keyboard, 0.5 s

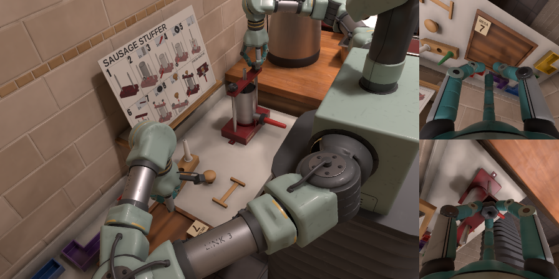R 117 662 1136, 0 100 0, 91 0 -41, 27, tips 0 -21 146, 19 11 145, -19 11 145. L -173 665 506, -7 99 13, 34 15 -93, 17, tips 0 17 146, 14 -9 146, -14 -8 146. Base. Camera 921, -7 68 73, 100 10 0

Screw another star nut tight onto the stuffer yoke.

R> e62 x15 L> x1
